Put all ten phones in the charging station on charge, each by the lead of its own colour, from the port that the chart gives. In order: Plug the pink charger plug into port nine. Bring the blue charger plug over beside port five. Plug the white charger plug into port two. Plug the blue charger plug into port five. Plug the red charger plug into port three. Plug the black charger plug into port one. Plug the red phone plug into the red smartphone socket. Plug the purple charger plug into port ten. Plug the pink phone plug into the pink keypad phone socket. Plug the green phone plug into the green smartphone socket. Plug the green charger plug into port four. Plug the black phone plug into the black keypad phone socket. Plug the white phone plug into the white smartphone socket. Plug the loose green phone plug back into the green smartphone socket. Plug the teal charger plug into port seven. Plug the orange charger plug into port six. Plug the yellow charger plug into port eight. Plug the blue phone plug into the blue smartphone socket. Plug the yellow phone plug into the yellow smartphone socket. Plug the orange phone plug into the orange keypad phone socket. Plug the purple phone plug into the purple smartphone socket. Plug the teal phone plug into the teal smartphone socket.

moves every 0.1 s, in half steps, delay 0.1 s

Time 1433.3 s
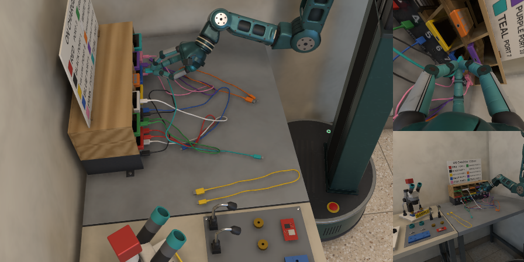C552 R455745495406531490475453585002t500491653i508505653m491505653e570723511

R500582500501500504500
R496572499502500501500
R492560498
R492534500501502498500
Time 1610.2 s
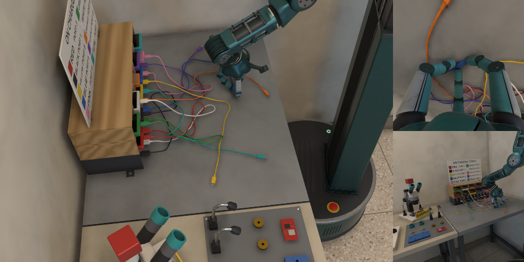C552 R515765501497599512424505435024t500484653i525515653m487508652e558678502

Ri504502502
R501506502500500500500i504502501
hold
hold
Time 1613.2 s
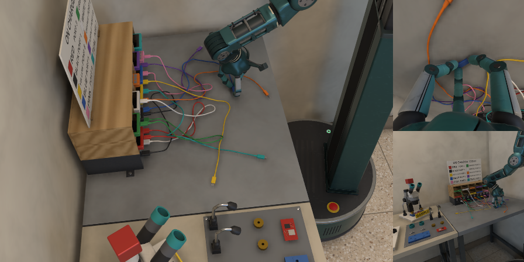C552 R515765501497600509424504435018t500490654i528516654m491505653e558678503

Rt500507497m508496496
Rt500508495
hold
Rt500507495
hold
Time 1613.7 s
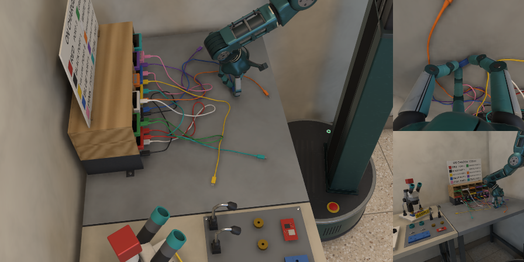C552 R515765501497600509424504435017t500492652i528516654m492505653e558678503

Rt500495499i499500500m496502500
hold
hold
Rt500494500i501500500m496502500
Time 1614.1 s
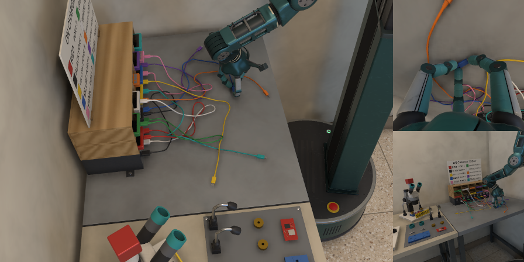C552 R515765501497600509424504435022t500487651i527515653m488507653e558678503

Rt500496501
Rt500498501i501501501m499501500
hold
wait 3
R501506502494500498500
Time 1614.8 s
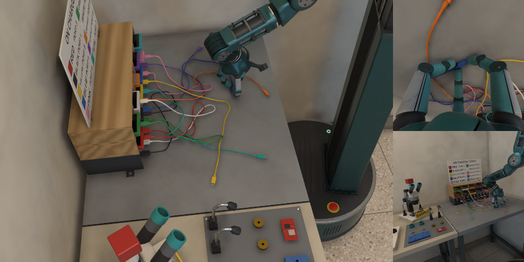C552 R515765501497600509424504435025t500484652i527515653m487508653e558678503

R501506502490500497500
R501506502492500498500
R501504502
hold
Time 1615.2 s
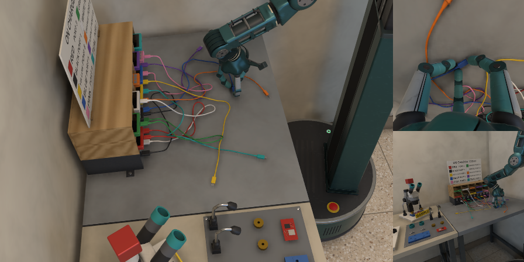C552 R515766501498600504424501435025t500484652i526515653m487508653e559678504

hold
hold
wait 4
Rt500505501m504498500
hold
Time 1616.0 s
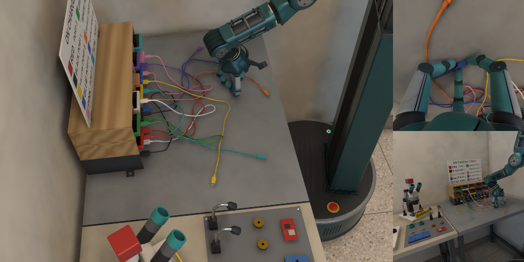C552 R515766501498600504424501435024t500485652i526515653m487507653e559679504

Rt500505501m504497500
Rt500504500m505497499
Rt500505499m506497498
Rt500508497m507496496
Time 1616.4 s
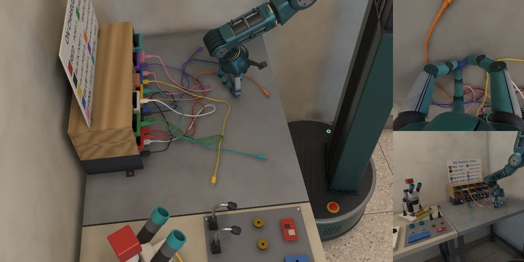C552 R515766501498600504424501435018t500489654i527515653m491505653e559679504

Rt500509496m508495496
Rt500510495
Rt500511494m508495496
Rt500512493
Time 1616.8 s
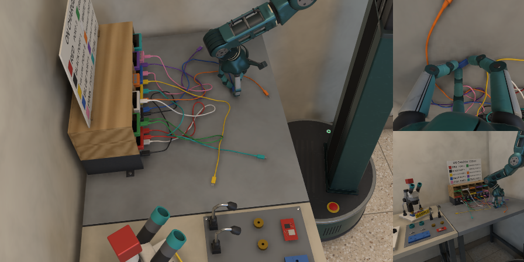C552 R515766501498600504424501435017t500491653i527516653m491505653e559679504

hold
hold
R502496501498500499500
R502488501494500498500
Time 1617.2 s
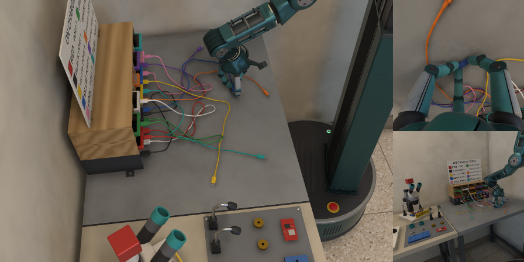C552 R515766501499600503424501435017t500492652i527516654m491505653e559679504

R499478502487500496500t500500501
R499474504480500496500t500499501
R499482504484500498500
Rt500502499
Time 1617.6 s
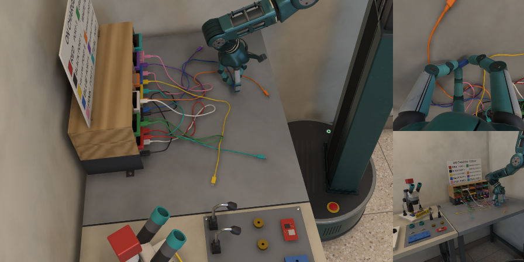C552 R515761502501600492424495435018t500489654i528516654m492505653e561679506

Rt500504498m507496496
R501500498t500506497
hold
hold
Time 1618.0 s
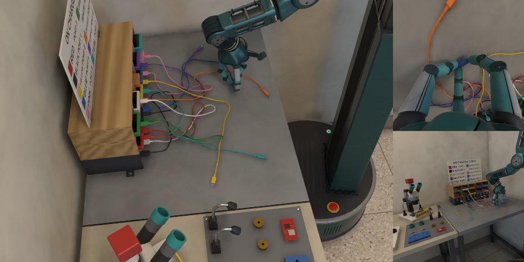C552 R515761501501600492424495435018t500490653i528516654m492505653e561679506

hold
hold
hold
Rt500503499i494497499
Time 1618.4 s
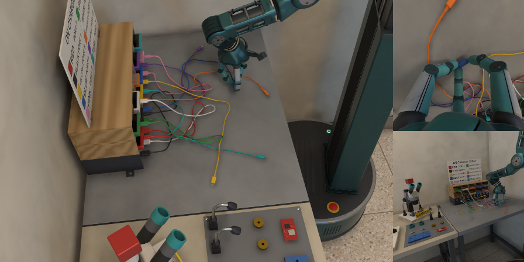C552 R515761501501600492424495435018t500490653i528516654m492505653e562679506

Rt500504498i495497500
Rt500506497i495497500
Rt500508495
Rt500510495i495497500
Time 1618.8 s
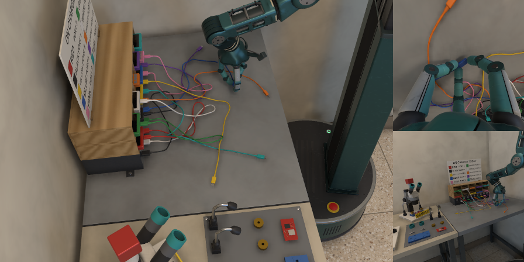C552 R515761501501600492424495435016t500490653i525515655m492505653e562679506

Rt500511495
hold
hold
hold
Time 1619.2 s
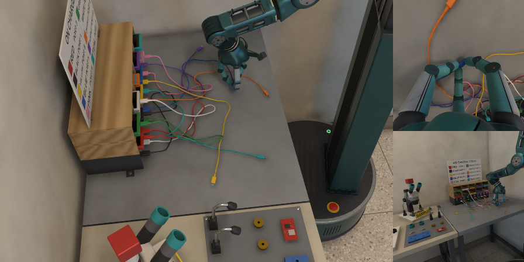C552 R515761501501600492424495435012t500492653i521512654m491505653e562679506

Rt500501500i498499498
hold
Rt500501499
Rt500503498i497498498
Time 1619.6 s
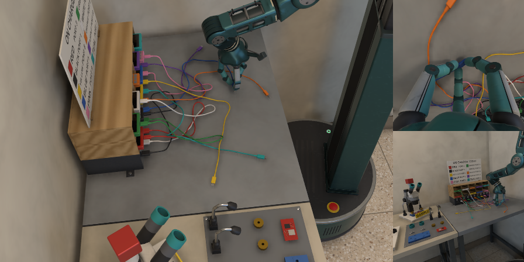C552 R515761501501600492424495435013t500490653i521512653m491505653e562679506

Rt500504497i496498497
Rt500505497i494497497
hold
hold
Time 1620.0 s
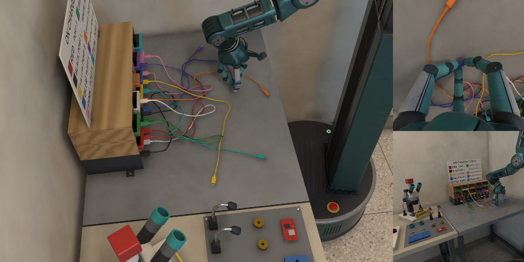C552 R515761501501600492424495435013t500490653i521512652m491505653e562679506

hold
R485482510497506510500
R469464520492512521500
R461454522484522535500
R458452517477532545500
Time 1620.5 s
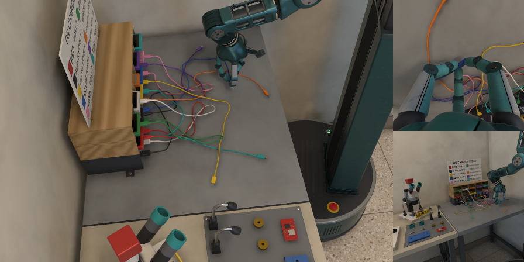C552 R509755504486598486420481443012t500490653i520512652m491505653e567680509

R455452512472538548500
R450452509468540547500
R447454504467540545500
R446458501466542540500
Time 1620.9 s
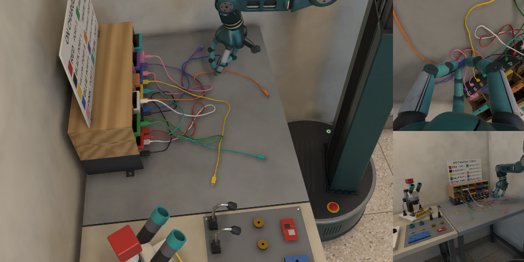C552 R499745506453585476420447470012t500490653i520512652m491505653e578681510

R442462498461544535500
R439464495457544534500
R437470495456544529500
R436474492454542524500
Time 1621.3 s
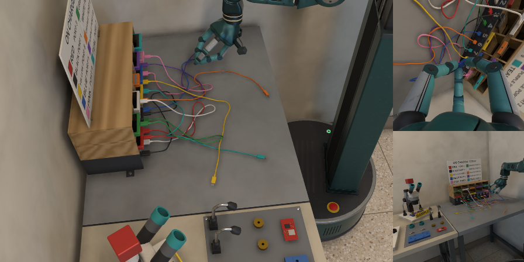C552 R486737505426562475434426513012t500490653i520512652m491505653e581681509

R430476489450542521500
R427480488450540517500
R423482487453536514500t500503500i497498500
R421484486454534510500t500505499i496498500
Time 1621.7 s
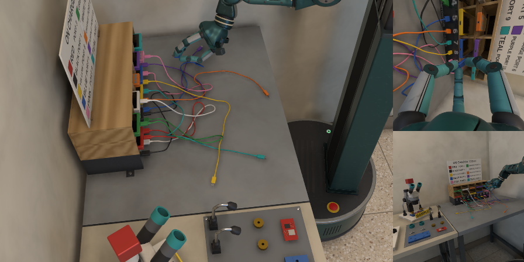C552 R468731503410541483458433561013t500490653i521512653m491505653e575681511

R423484485459530505500t500506499i496498500
R425486485464524502500t500508497i495497499
R433490487475516501500t500509497i494497498
R446496491485508500500t500509495i493496497
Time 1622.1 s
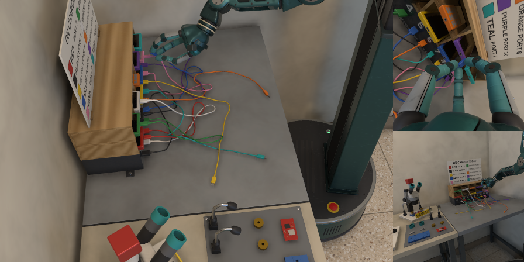C552 R452728501407535491473451583012t500491654i520512654m491505653e564680512

R471498494494502500500
hold
hold
R500500500500500500500
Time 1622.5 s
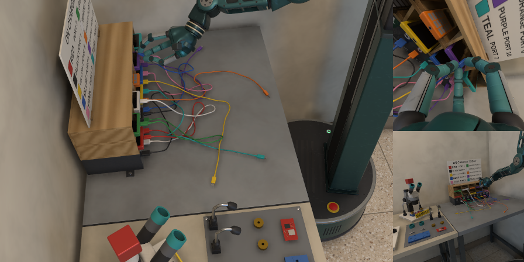C552 R448727500407535491474453584012t500491653i520512654m491505653e560679512

R500500500
hold
hold
hold
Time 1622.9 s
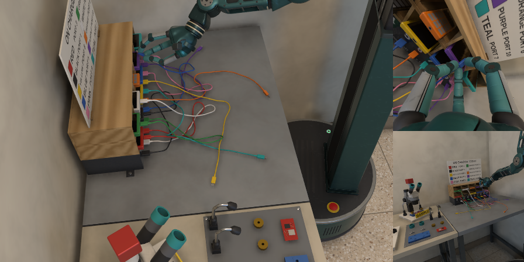C552 R448727500407535491474453584012t500491653i520511654m491505653e560679512

hold
hold
hold
hold
R490498499
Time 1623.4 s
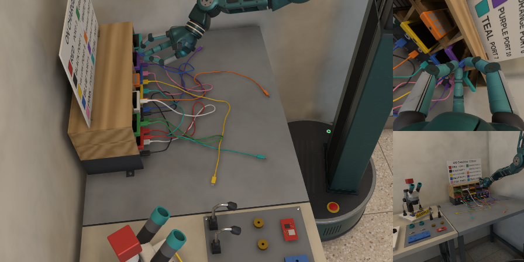C552 R448727500407535491474453584012t500491653i520511654m491505653e560679512

R484494498
R488488497
R498484499
R504484501
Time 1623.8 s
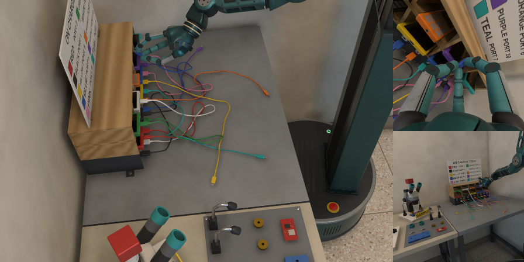C552 R446726499407535491474453584012t500491653i520511654m491505653e559679512

R506484502499500502500
R506486500
R504486501
R502486501
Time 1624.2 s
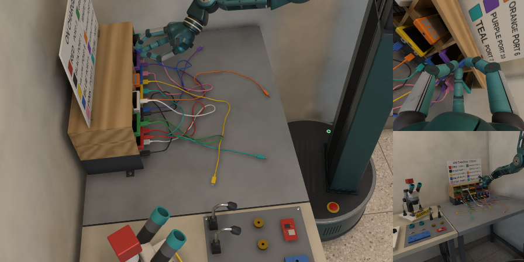C552 R447723500406534491474453585012t500491653i520511654m491505653e561679512

R500486500
R501490498
R500492500
hold
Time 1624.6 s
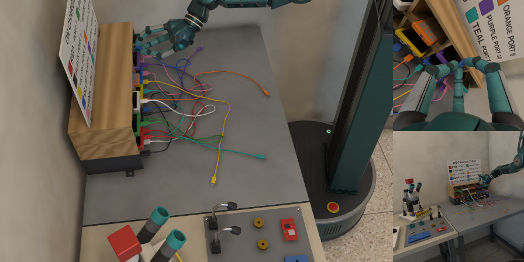C552 R447720500406534491474453584012t500491653i520511654m491505653e561679512

hold
hold
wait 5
Rt500501499i494497499
Rt500502498
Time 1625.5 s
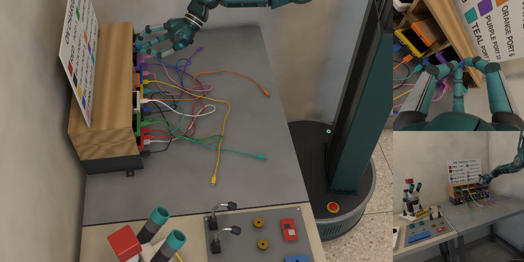C552 R447720500406534491475453584012t500490653i520511654m491505653e561679512

Rt500503497
Rt500505496
Rt500507497
Rt500508498
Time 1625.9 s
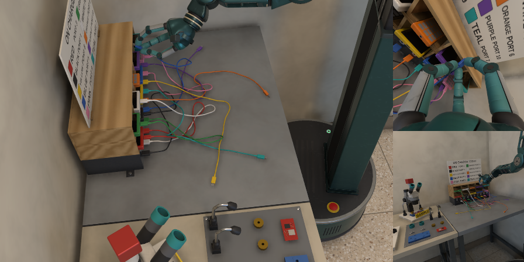C552 R447720500406534491475453584011t500490652i519511655m491505653e561679512

hold
hold
Rt500502499
Rt500502498
